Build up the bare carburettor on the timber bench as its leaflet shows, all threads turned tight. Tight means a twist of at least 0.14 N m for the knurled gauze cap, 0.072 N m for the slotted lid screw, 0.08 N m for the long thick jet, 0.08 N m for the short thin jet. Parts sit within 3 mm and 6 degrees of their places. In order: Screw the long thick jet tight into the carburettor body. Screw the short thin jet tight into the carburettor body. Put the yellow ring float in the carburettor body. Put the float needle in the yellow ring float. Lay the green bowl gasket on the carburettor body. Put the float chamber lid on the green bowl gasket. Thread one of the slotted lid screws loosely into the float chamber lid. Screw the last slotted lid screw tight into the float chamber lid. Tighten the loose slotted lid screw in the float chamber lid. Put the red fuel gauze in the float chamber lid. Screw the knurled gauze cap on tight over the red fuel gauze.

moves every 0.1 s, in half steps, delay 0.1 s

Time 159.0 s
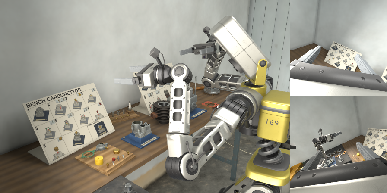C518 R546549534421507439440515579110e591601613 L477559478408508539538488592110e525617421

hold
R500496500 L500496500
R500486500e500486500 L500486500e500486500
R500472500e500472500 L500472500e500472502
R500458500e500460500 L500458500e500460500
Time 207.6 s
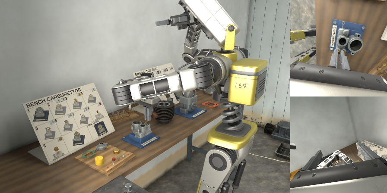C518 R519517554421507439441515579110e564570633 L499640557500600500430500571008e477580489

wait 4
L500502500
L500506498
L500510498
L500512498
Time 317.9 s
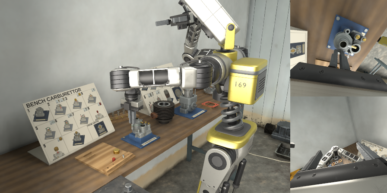C518 R519517554421507439441515579110e564570633 L479643556500600501570501429008e475566487

L502498498498590500500
L502498498498556498500
L502498498500520498500
hold
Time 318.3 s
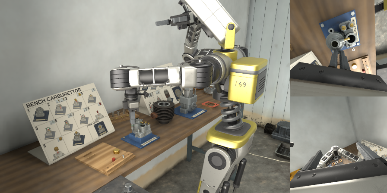C518 R519517554421507439441515579110e564570633 L479643556500600500526500404008e475565487

hold
L500500500500500500500
hold
hold
hold
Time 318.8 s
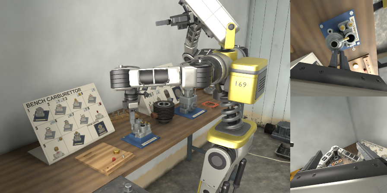C518 R519517554421507439441515579110e564570633 L479643556500600501524501403008e475565487

L500500500500500500510
L500500500500500500504
hold
hold
hold
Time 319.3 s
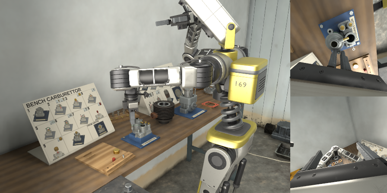C518 R519517554421507439441515579110e564570633 L479643556500600501524501403012e475566487

hold
L502488498500498500510
L501476494498494500500
L496470476498478500500
L492472456500454500500
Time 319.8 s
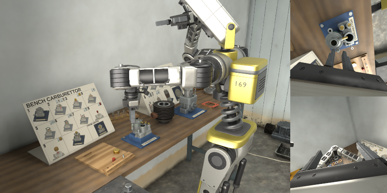C518 R520517554421507439441515579110e564570633 L478639554500600500532500405022e475564484

L488482429500426500500
L484494407500406500500
L484500399500398500500
L484500399500396500500
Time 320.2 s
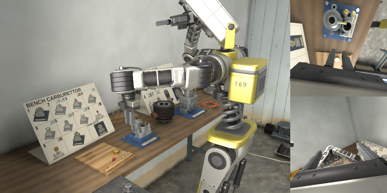C518 R519517554421507439441515579110e564570633 L475637535500600500583500444022e480563465

L484500399500396500500e541500408
L484504401500396498500e549500414
L487516411500396498500e546504430
L488534425498396500500
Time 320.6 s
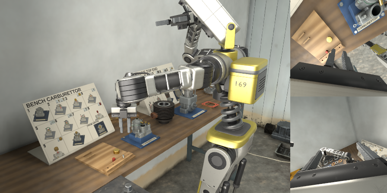C518 R520517554421507439441515579110e564570633 L472638513500600501598500520022e490564446

L490554449498402500500
L493568468498412500500
L497560484498434500500
L500540496500460500500
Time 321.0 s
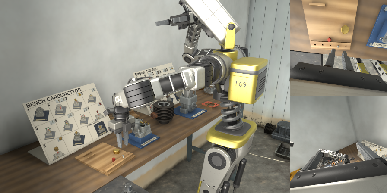C518 R519517554421507439441515579110e564570633 L471651505500600500566500575022e492566443

L502520500500482500500
hold
hold
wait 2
L498510502
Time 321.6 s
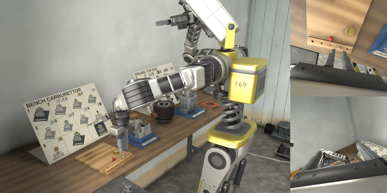C518 R519517554421507439441515579110e564570633 L471653505500600500560500580022e492567444

L496522502
L498528500
L500526500502500502500
L500520500
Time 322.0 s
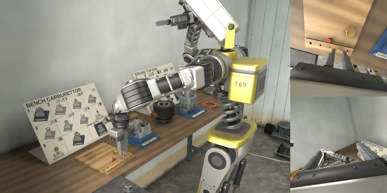C518 R519517554421507439441515579110e564570633 L470657506500600500560500580022e491568446

L500512500500500500500
hold
L500502500
hold
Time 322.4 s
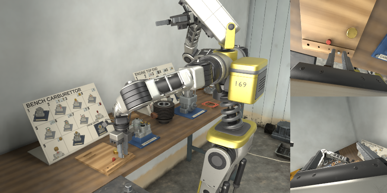C518 R519517554421507439441515579110e564570633 L470660506500600500560500580022e490569447

hold
L500500500500500500478
hold
hold
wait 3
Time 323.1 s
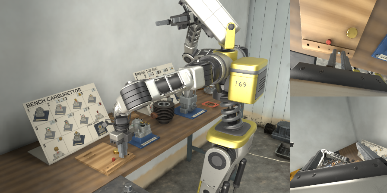C518 R519517554421507439441515579110e564570633 L470660506500600500560500580008e490569447

hold
hold
L500488500
L500472500500498500500
L500450502500488500500
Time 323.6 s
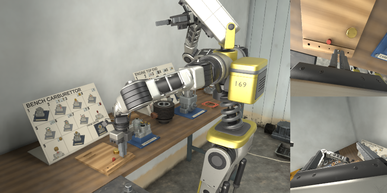C518 R519517554421507439441515579110e564570633 L470658505500600500559500581008e491568445

L500432504500474500500
L505412516500456500500
L511404533500444500500
L519420563500438498500e473482532
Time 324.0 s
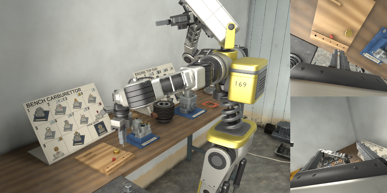C518 R520517554421507439441515579110e564570633 L471639509499600501532500595008e493565443

L528446590500434498500e451482564
L531474606498436500500e441488587
Re500502502 L535494609500438500500e446494601
L535500611500440500500
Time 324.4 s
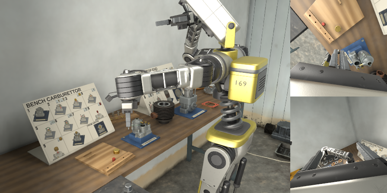C518 R519518554421507439441515579110e564570633 L478632531500600500485500599008e481562461

L535500611502442500500
L533500612502442500500
L533502610502442500500
L532506602500446500500e491504607
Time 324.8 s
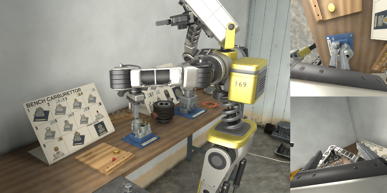C518 R519517554421507439441515579110e564569633 L484632553500600500449500586008e476563479

L527514588500454500500e500502594
L517522555502472500500e503508558
Re500500500 L506528522502488500500e502516522
L500518504
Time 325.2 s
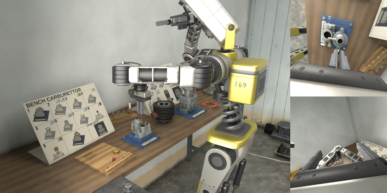C518 R520517554421507439441515579110e564569633 L489637568500600500426500568008e475565500

L500506500
hold
hold
hold
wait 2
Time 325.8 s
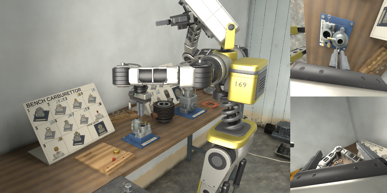C518 R519517554421507439441515579110e564569633 L489637568500600500426500568008e475566500

L500502500
L502504498
L502506498
L502506498
hold
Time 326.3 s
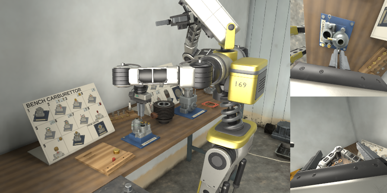C518 R519517554421507439441515579110e564569633 L490638568500600500426500568008e475566500

hold
hold
L500504500
L500506500
hold
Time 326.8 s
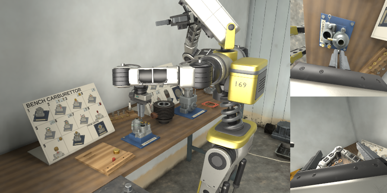C518 R519517554421507439441515579110e564569633 L490639568500600500426500568008e475566499

L500502500
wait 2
L498502500
L498504500
L500506500
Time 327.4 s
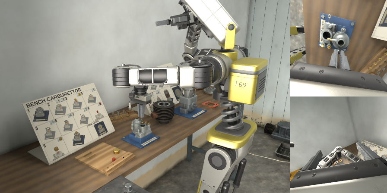C518 R519517554421507439441515579110e564569633 L490640568500600500426500568008e475567500

L500504500
hold
hold
L500504500
hold
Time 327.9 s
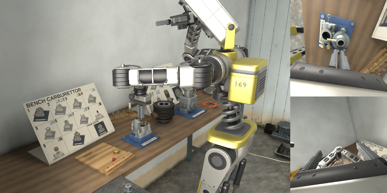C518 R519517554421507439441515579110e564569633 L490641568500600500426500568008e475567500

L500504500
hold
hold
hold
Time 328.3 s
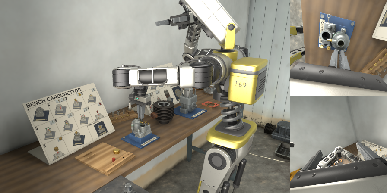C518 R519517554421507439441515579110e564569633 L490641568500600500426500568008e475568500

L500502500
hold
L500502500
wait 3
L500502500
L500506500
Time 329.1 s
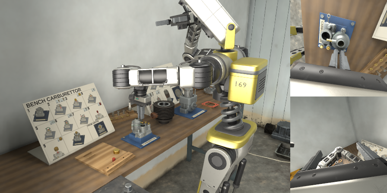C518 R519517554421507439441515579110e564569633 L490642568500600500426500568008e475568500

L500506500
L500506500
hold
hold
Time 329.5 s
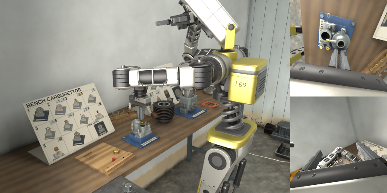C518 R519517554421507439441515579110e564569633 L490643568500600500426500568008e476568500

hold
L500502500500546500500
L500502500500592500500
L498502500500608500500
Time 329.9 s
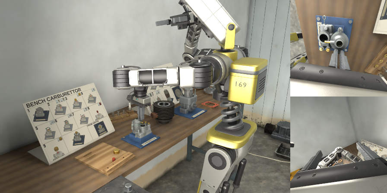C518 R520517554421507439441515579110e564569633 L490643568500600500453500588008e476568500

L498502500500608500500e500494504
L498502500500608500500
L500502500500608500500
L500502500500608500500
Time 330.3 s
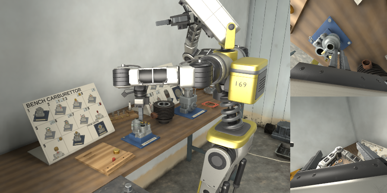C518 R520517554421507439441515579110e564569633 L490643568500600500533500595008e476567501

L500502500500608500500e500494504
L498502500500608500500
L498502500500610500500
L498502500500610500500
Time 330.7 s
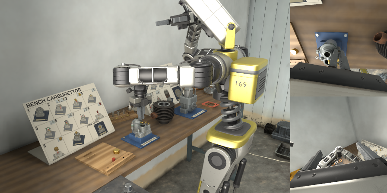C518 R520517554421507439441515579110e565569633 L490643568500600500592500540008e476566501

L498502500502608500500e500494502
L498502500502608500500
L498502500500608500500
L498502500500608500500
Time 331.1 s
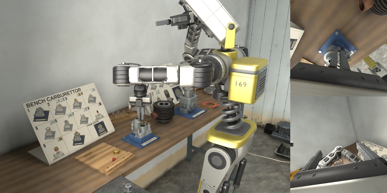C518 R520517554421507439441515579110e565569633 L490643568500600500595500470008e476565501

L498502500500608500500
L498502500500608502500e500494504
L498502500500602502500
L498502500500564500500
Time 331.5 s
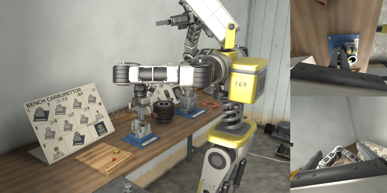C518 R520517554421507439441515579110e565569633 L490643568500600500535500406008e476565501

L498502500500522500500
hold
hold
L498498500500466500510
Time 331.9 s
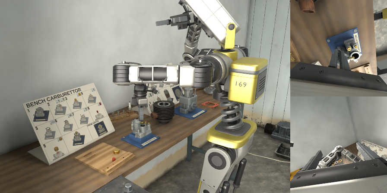C518 R520517554421507439441515579110e565569633 L490643568500600500525500403008e476565501

L498494500500430500504
L500494500500408500500e498492498
L502496500500398500500
L500498500500394500500
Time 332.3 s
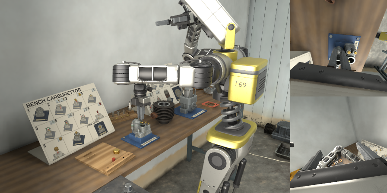C518 R519517554421507439441515579110e564569633 L489642568500600500572500430012e475564501

L498500500500392500500
L500500500500392500500
L500500500500392500500
L500500500500392500500
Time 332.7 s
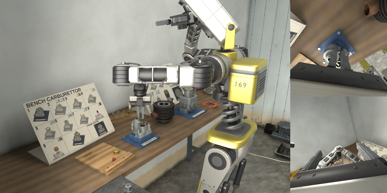C518 R519517554421507439441515579110e564569633 L490642568500600500600500504012e475565501

L500500500500392500500e500498500
L500500500500392500500
L500500500500392500500
L500500500500392500500
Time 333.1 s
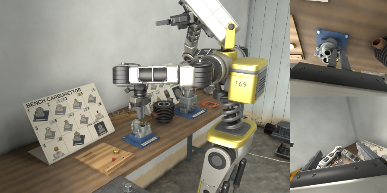C518 R520517554421507439441515579110e564569633 L490642568500600500565500576012e475565501

L500500500500392500500
L500500500500392500500
L500500500500392500500e500498502
L500500500500392500500
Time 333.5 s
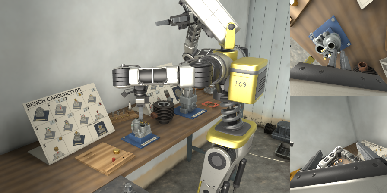C518 R519517554421507439441515579110e565569633 L489642568500600500489500599012e475567500

L500500500500394500500
L500504500500404500500
L500506500500422500500
L500506500500454500500
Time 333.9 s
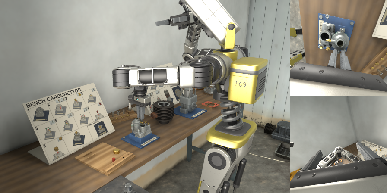C518 R519517554421507439441515579110e564569633 L489643568500600500420500560012e475568500

L500502500500484500500
hold
hold
L500500500500548500488
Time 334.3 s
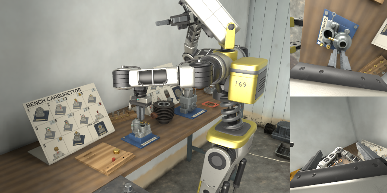C518 R519517554421507439441515579110e564569633 L489643568500600500416500554012e476569500

L500500500500596500500e500492506
L500500500500612500500
L500500502500614500500
L500500500500614500500
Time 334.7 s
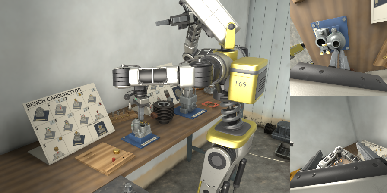C518 R520517554421507439441515579110e564569633 L489643568500600500468500595008e475567500

L500500500500614500500
L500500500500614500500e500492506
L500500500500614500500
L500500500500614500500
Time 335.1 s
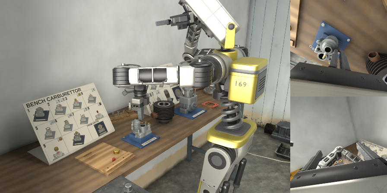C518 R519517554421507439441515579110e565569633 L490643568500600500552500586008e476567501

L500500500500614500500
L500500500500614500500
L500500498500614500500e500492504
L500500498500614500500
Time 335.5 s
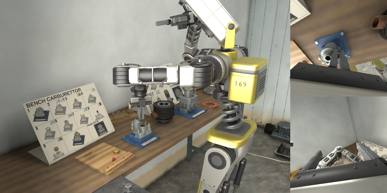C518 R519517554421507439441515579110e565569633 L490643568500600500599500516008e476566501

L498500498500614500500
L498500498500614500500
L498500498500612500500
L498500500500612500500e500494504
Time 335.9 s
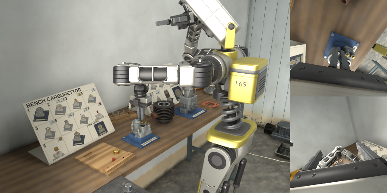C518 R520517554421507439441515579110e565569633 L490643568500600500576500435008e476565501

L498500500500606500500
L498500500500566502500
L498500500500524502500
hold
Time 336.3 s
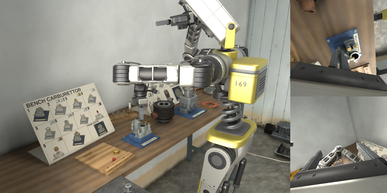C518 R520517554421507439441515579110e565569633 L490643568500600500525500403008e476564502

hold
L498496500500464500510
L498494500500430500505
L500494500500408500500e498492498
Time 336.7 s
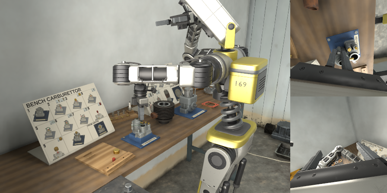C518 R519517554421507439441515579110e565569633 L489642568500600500541500409018e476564501

L500498500500398500500
L500500500500394500500
L500500500500392500500
L500500500500392500500
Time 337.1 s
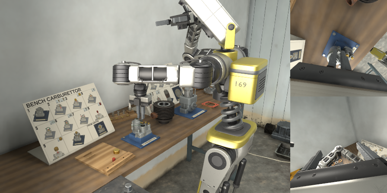C518 R519517554421507439441515579110e564569633 L490642568500600500596500473013e475564501

L500500500500392500500
L500500500500392500500e500500500
L500500500500392500500
L500500500500392500500
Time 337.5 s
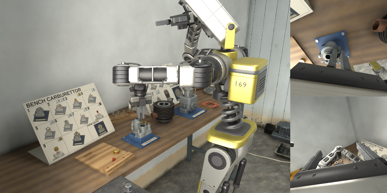C518 R519517554421507439441515579110e564569633 L490642568500600500585500552013e475565501

L500500500500392500500
L500500500500392500500
L500500500500392500500e500498502
L500500500498392500500
